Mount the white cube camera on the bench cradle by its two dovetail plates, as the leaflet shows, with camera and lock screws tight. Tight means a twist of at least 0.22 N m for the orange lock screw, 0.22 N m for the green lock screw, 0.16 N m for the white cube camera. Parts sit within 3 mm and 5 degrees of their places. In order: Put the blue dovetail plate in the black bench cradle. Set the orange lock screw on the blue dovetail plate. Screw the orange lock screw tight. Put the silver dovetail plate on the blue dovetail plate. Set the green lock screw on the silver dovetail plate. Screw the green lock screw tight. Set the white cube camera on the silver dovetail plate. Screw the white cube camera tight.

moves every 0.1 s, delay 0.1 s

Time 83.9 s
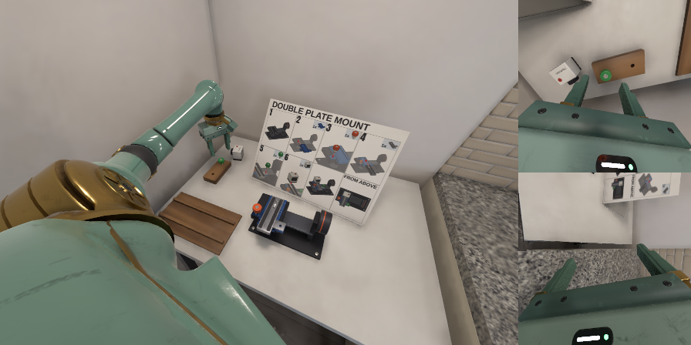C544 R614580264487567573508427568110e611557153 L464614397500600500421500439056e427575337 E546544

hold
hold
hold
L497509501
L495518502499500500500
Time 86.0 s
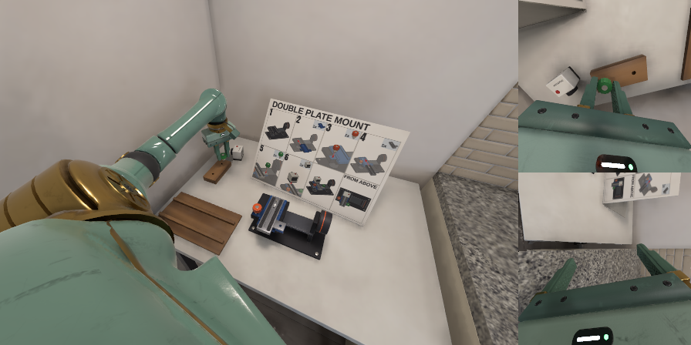C544 R614580264487567573508427568110e611557153 L467619394500600500416500445026e428578335 E546544

L542484461499515500500e504495505
L542483458499517499500e505493507
L540482455499518499500e506490509
L537481454499518500500e507484512
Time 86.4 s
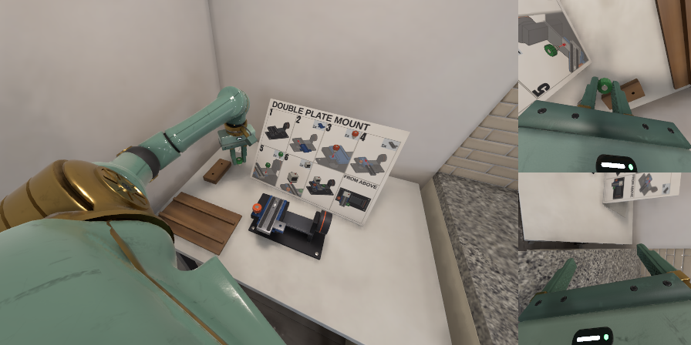C544 R614580264487567573508427568110e611557153 L485612378500600501406500466024e428576337 E546544

L535482451499519500500e510483512
L531483450499520499500e511483512
L528484446498520499500e514485512
L525486443498520500500e518486512
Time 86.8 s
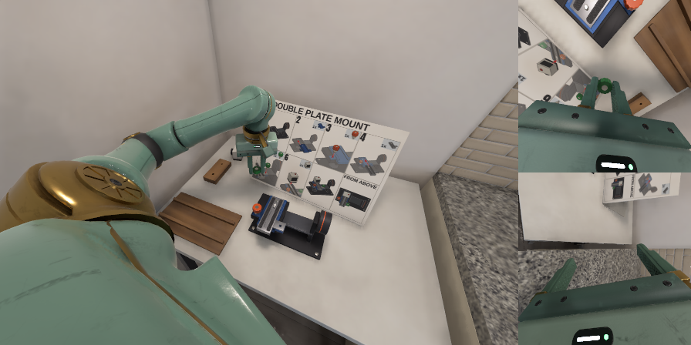C544 R614580264487567573508427568110e611557153 L500604357500600501400500494024e432569342 E546544

L523490443499520500500e523488511
L521495443499519500500e527492510
L518499447499517500500e530497508
L516503453499516500500e530500506
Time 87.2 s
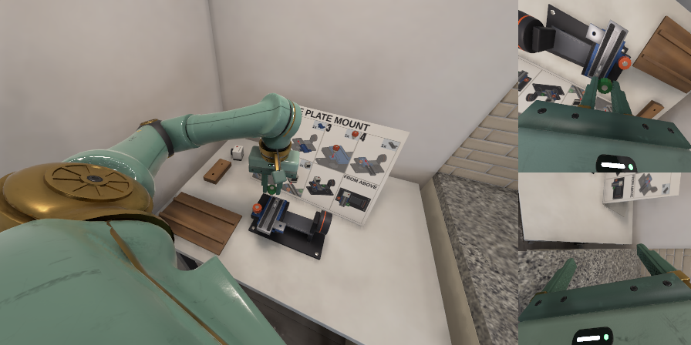C544 R614580264487567573508427568110e611557153 L511600330499600501404499527024e446564348 E546544

L512509466499513500500e523503503
L507512479499509500500e513507499
L503508490499505499500e505507498
L501503497
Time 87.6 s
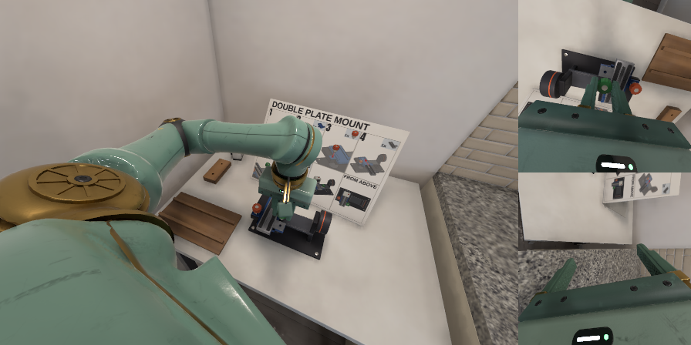C544 R614580264487567573508427568110e611557153 L515604317499600500409499542024e452566348 E546544

hold
hold
L498504499
L496508498501500500500
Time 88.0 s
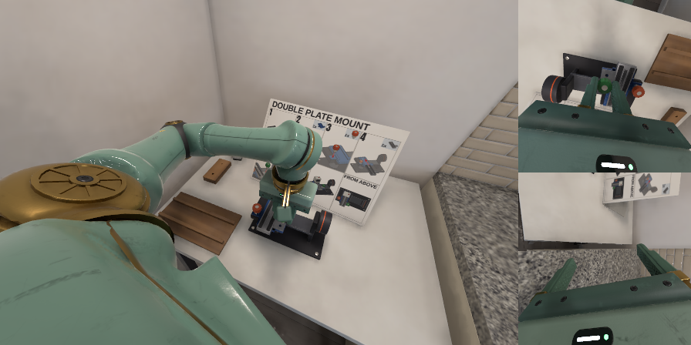C544 R614580264487567573508427568110e611557153 L516604317500600499410500543024e452566348 E546544

L497509500
L499508501
L500505502
L500504501
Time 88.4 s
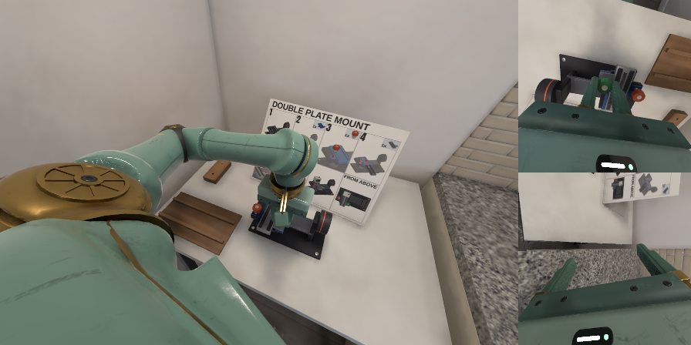C544 R614580264487567573508427568110e611557153 L515607317500600500410500543024e451568347 E546544

L500504500
L500505499500501500500
L500504500500508500500
L500503500500514500500
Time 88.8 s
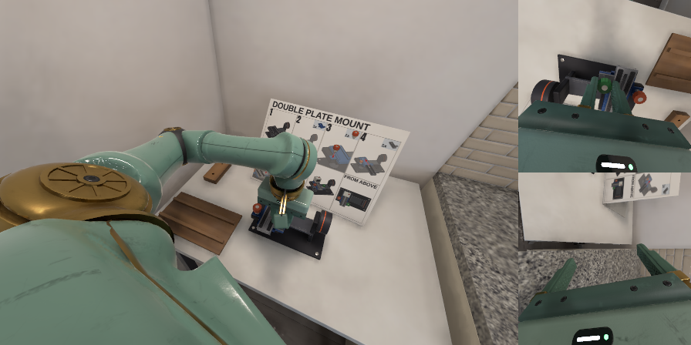C544 R614579264487567573508427568110e611557153 L515609317500600500411500545024e450569347 E546544

L500499500500510500500
L500495500500504500500
L500494499
hold
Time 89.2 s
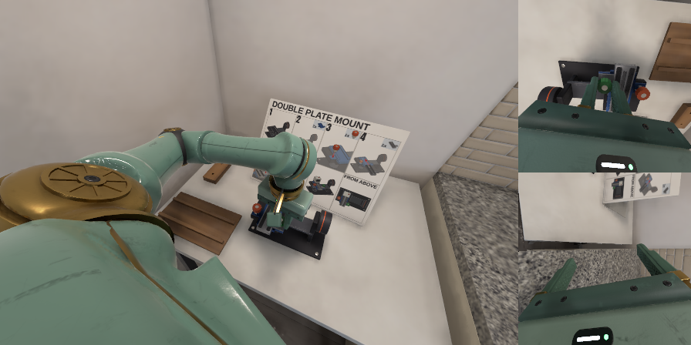C544 R614580264487567573508427568110e611557153 L514609317500600500417500555024e450569346 E546544

hold
L500497500500524500500e502507496
L500500500500547501500
L500501500500554501500e502515493
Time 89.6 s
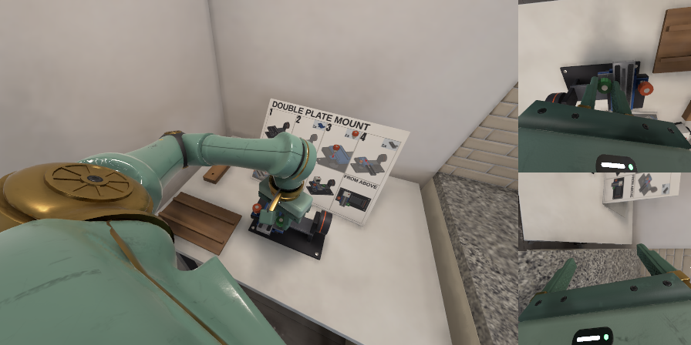C544 R614580264487567573508427568110e611557153 L515609317500600500440500580024e450573345 E546544

L500501500500556501500
L500501500500556501500e501506497
L500501500500556500500e500501499
L500501500500556500500e500499500
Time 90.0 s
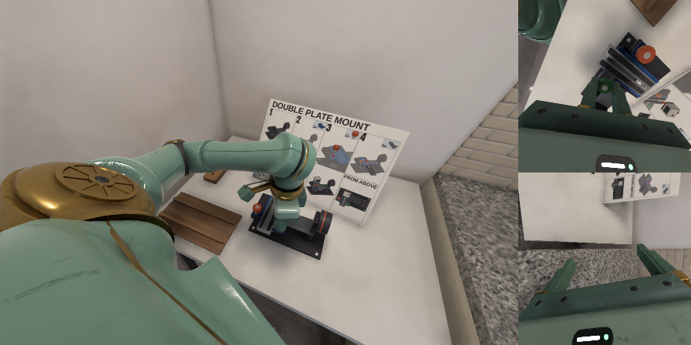C544 R614580264487567573508427568110e611557153 L515609317501600500511500599024e451576344 E546544

L500501500501556501500e501498501
L500501500500555501500
L500501500500555501500e501501500
L501501500500556500500e501498501
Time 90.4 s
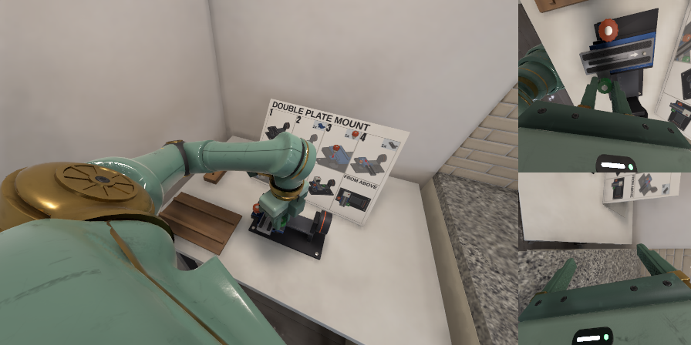C544 R614580264487567573508427568110e611557153 L515609317500600499582500558024e450576344 E546544

L501501500500556500500
L500501500500555501500e501502499
L501501500500555501500e501499501
L501501500500555501500e501497502
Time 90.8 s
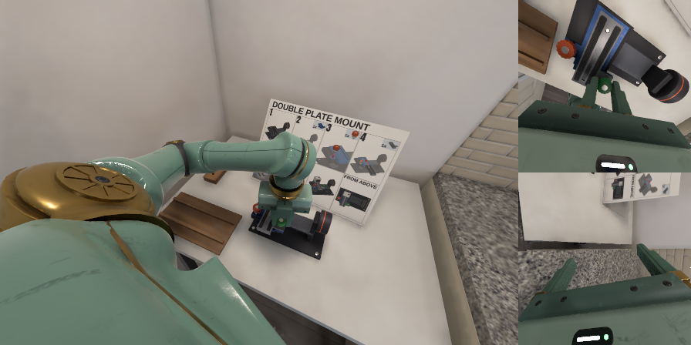C544 R614580264487567573508427568110e611557153 L515609317500600499597500477024e451576344 E546544

L501501500500556501500e501499501
L500501500500557501500e501501500
L500501500500556501500e501500501
L500501499500555501500e502500501
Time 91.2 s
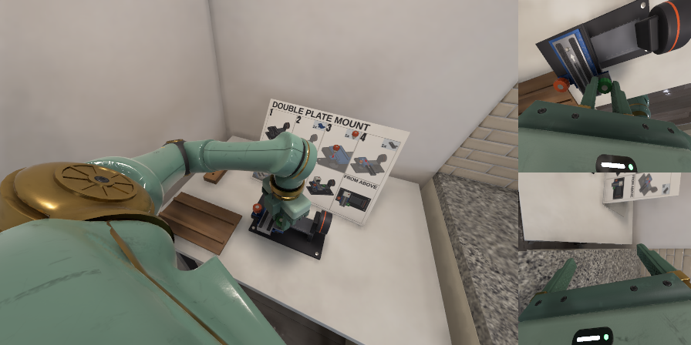C544 R614580264487567573508427568110e611557153 L515609317500600499547499412024e451576344 E546544

L500501499500555500500e501500500
L500501499500556500500e501500500
L500501499500556500500e501500499
L500501499500556501500
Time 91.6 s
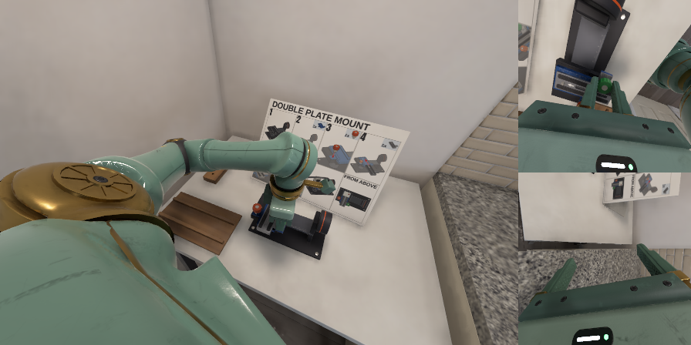C544 R614580264487567573508427568110e611557153 L515609317500600500456500410024e451575344 E546544

L500501499500552501500
L500501499500532500500
L500501499500511500522
hold
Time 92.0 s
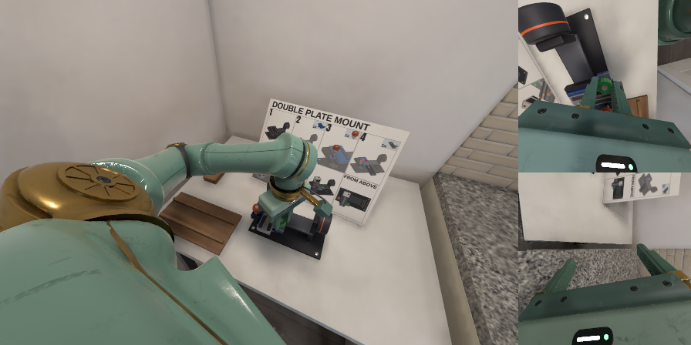C544 R614580264487567573508427568110e611557153 L515609317500600500418500442025e451578343 E546544

hold
hold
L499500500500496500500
L500500500500476500500
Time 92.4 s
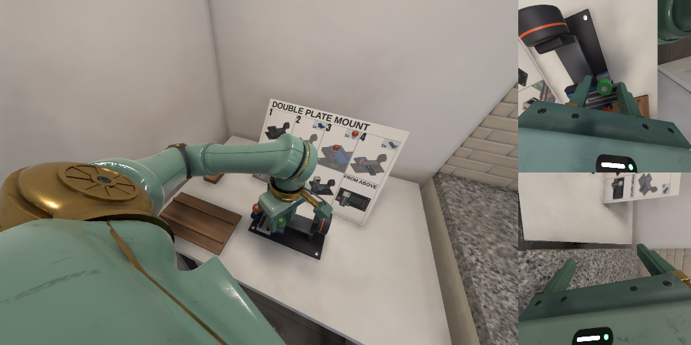C544 R614580264487567573508427568110e611557153 L515610317499600500419500441046e451578343 E546544

L500499500500453500500
L500499500500444499500
L500499500500443499500e497488506
L500499500499443499500
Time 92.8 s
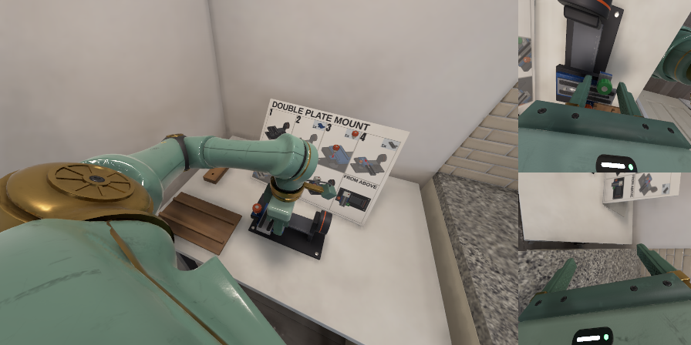C544 R614580264487567573508427568110e611557153 L515610317499600500474500404046e451573345 E546544

L500499500499443499500
L499499500500442500500
L500499500500442500500e500490504
L500500499500443500500
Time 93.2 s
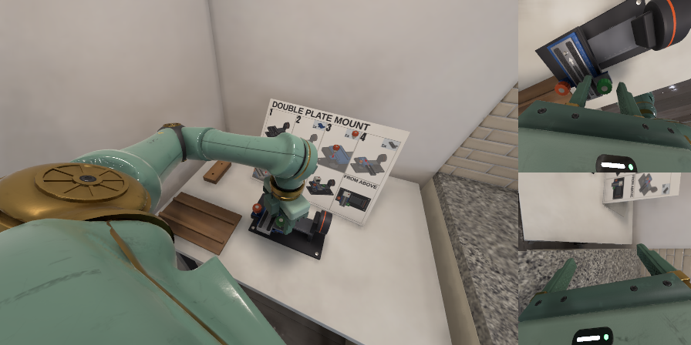C544 R614580264487567573508427568110e611557153 L515609317499600500558500418046e450567348 E546544

L500500500500443500500
L500499500500442499500
L500499499500443499500
L500499500500443500500e500493502
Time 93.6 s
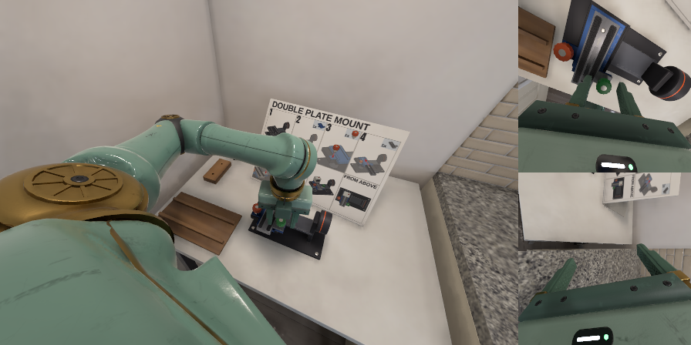C544 R614580264487567573508427568110e611557153 L515609317500600500600500503046e450561349 E546544

L500500500499443500500
L499500500499442500500
L499499500500442500500
L500499500500443500500
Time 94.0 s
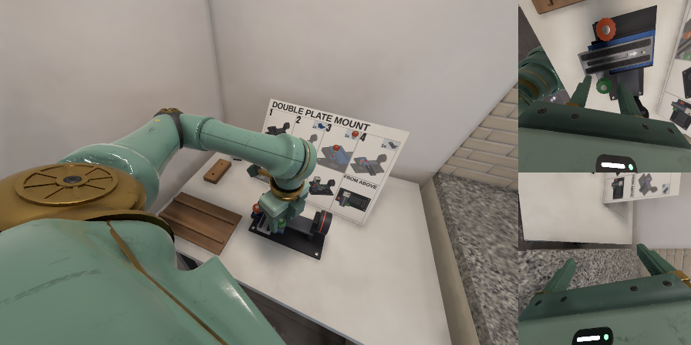C544 R614580264487567573508427568110e611557153 L515610317500600500569500572046e450559350 E546544

L500500499500443499500
L500500500500442499500
L500499500499442500500
L500499500499443500500
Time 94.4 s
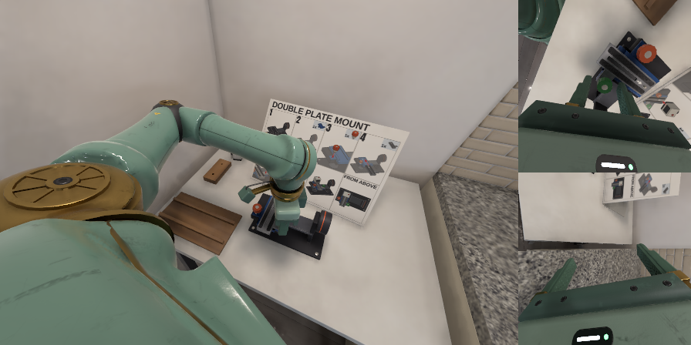C544 R614580264487567573508427568110e611557153 L515610317500600500479500598046e450554351 E546544

L500500499500442500500e501496502
L500500499500442499500
L499499500499446499466
L499499500499466500500
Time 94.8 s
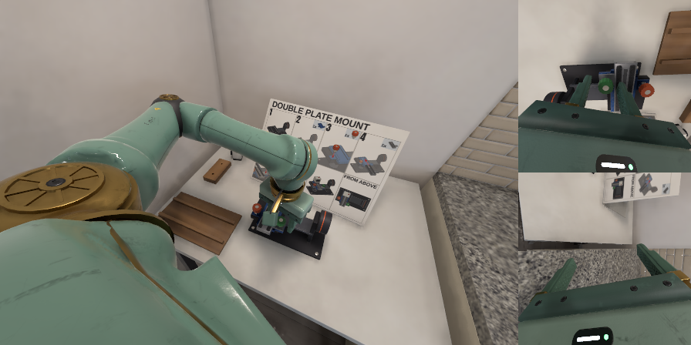C544 R614580264487567573508427568110e611557153 L515609317500600500412500547035e451551352 E546544

L500500499500488500500
L501500499
L501500499500505500500
L501500499500525500500
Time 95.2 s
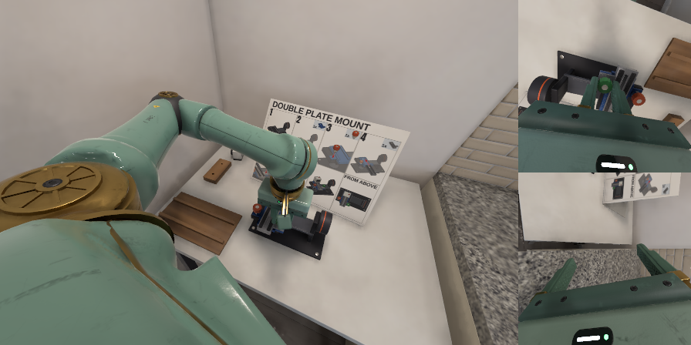C544 R614580264487567573508427568110e611557153 L515609317500600501408500538025e451551352 E546544

L501500499500547500500
L501500499500558500500
L500500499500559501500
L500500499500559501500
